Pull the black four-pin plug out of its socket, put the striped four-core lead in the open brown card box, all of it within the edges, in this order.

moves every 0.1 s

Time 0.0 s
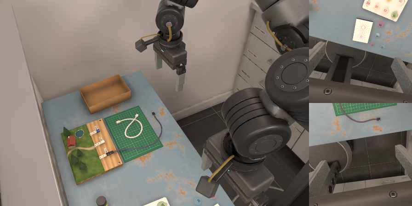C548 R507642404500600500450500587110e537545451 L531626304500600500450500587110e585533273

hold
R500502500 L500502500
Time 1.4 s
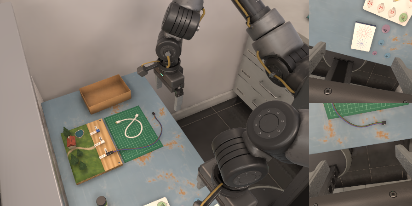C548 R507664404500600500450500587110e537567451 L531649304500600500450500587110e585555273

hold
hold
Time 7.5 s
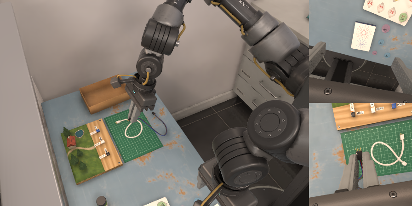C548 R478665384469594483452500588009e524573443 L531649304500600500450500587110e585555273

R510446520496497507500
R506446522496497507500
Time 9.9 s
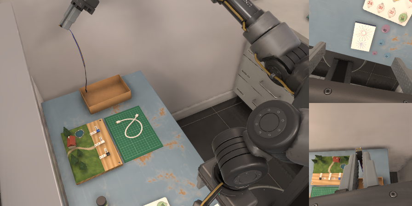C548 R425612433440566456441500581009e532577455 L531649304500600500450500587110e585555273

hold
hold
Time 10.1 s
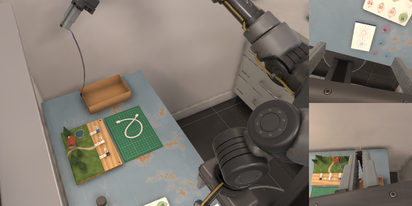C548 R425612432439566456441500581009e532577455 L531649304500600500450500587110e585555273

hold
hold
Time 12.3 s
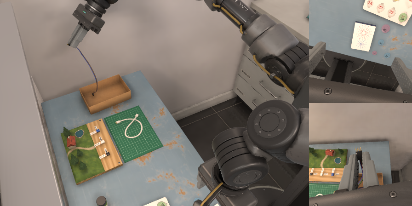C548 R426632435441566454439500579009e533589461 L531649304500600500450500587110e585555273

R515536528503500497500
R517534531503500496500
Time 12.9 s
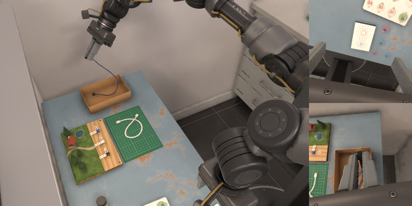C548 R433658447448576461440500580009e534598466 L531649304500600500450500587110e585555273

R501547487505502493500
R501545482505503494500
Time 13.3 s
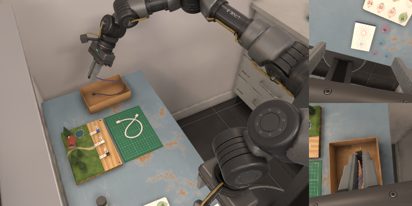C548 R433674441453582467442500582009e528601462 L531649304500600500450500587110e585555273

R500535474503502495500
R499533478503502496500
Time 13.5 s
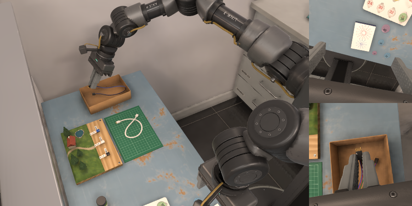C548 R433683435456585470444500583009e525601459 L531649304500600500450500587110e585555273

R499532484503502496500
R499530491503501496500
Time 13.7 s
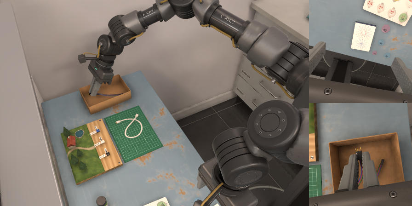C548 R433690432458587473445500583009e521602455 L531649304500600500450500587110e585555273

R499527495502501497500
R500522498502501498500
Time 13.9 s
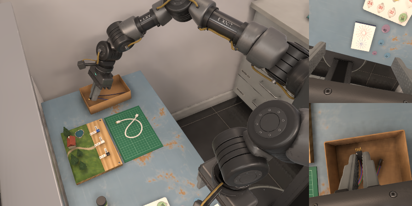C548 R432695432460588474445500584009e518604452 L531649304500600500450500587110e585555273

R500517499501501499500
R500508500
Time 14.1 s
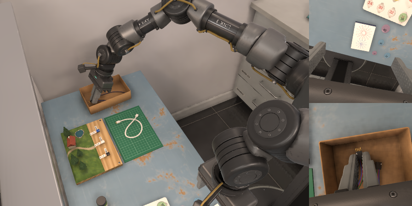C548 R432698431460588475446500584009e517605451 L531649304500600500450500587110e585555273

R501503500
hold
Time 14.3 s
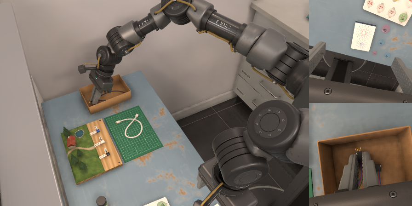C548 R432699431460588475446500584009e516606451 L531649304500600500450500587110e585555273

hold
hold
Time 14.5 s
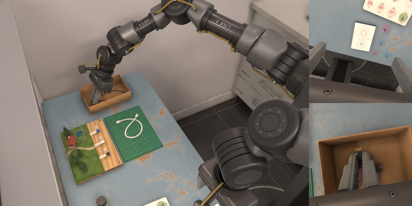C548 R432699431460588475446500584009e517606451 L531649304500600500450500587110e585555273

hold
hold
R500500500501500500511
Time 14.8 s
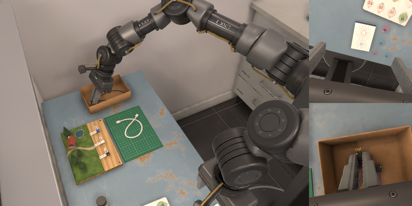C548 R432699431460588475446500584009e517606451 L531649304500600500450500587110e585555273

hold
hold
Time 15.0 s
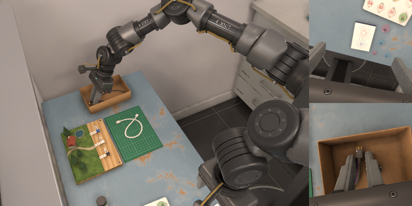C548 R432699431460588475446499584020e516606451 L531649304500600500450500587110e585555273

hold
R501498500
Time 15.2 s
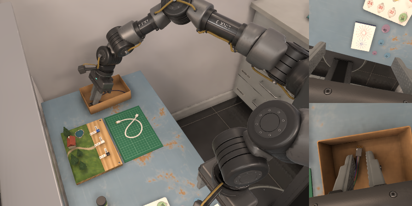C548 R432699431460589475446499584020e516606451 L531649304500600500450500587110e585555273

R501493500500500499500
R501485500
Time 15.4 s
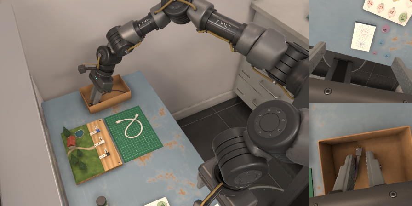C548 R432698432461589476446499584020e517605451 L531649304500600500450500587110e585555273

R501472501501500499500
R503461502501500498525
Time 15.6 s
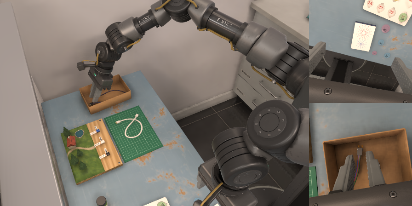C548 R433695432461589476446500584020e518602451 L531649304500600500450500587110e585555273

R506453503501500498500
R509451505
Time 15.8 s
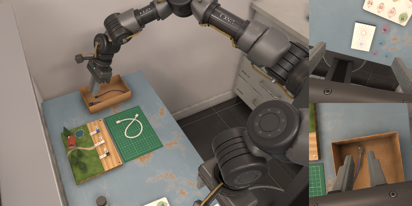C548 R434684432463590476446500584030e520598452 L531649304500600500450500587110e585555273

R512454507
R514458508
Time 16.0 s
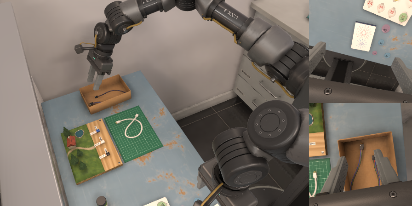C548 R436675434463590477446499584045e523593455 L531649304500600500450500587110e585555273

R512468507500499499500e513481505
R509479505e508486502
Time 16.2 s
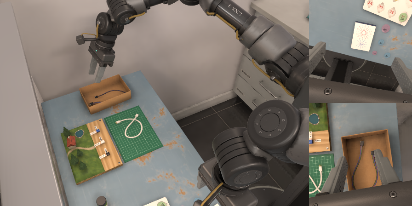C548 R438669435463590476446500584045e527590456 L531649304500600500450500587110e585555273

R505490502
R502496500
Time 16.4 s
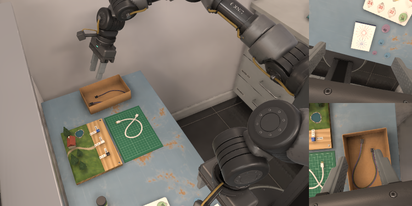C548 R440665436463590476445500584045e528588457 L531649304500600500450500587110e585555273

hold
hold
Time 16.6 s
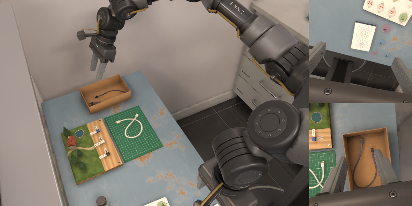C548 R440665436464590476445500584045e528588457 L531649304500600500450500587110e585555273

hold
hold
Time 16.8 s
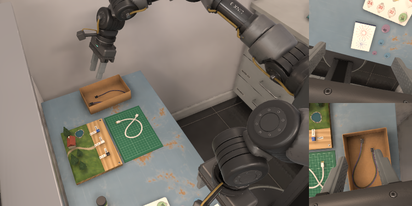C548 R440665436464590476445500584045e528588457 L531649304500600500450500587110e585555273

R500499499
hold
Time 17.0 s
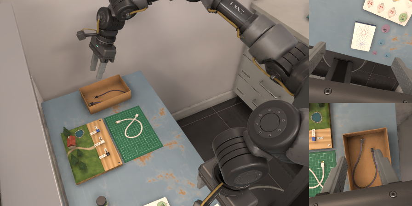C548 R440665436464590476445500584045e528588457 L531649304500600500450500587110e585555273

hold
hold
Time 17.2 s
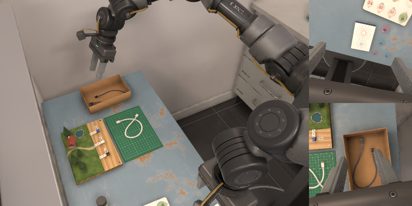C548 R440665436464590476445500584045e528588456 L531649304500600500450500587110e585555273

hold
hold
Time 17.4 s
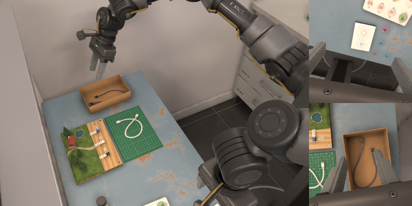C548 R440665436464590476445500584045e528588456 L531649304500600500450500587110e585555273

done
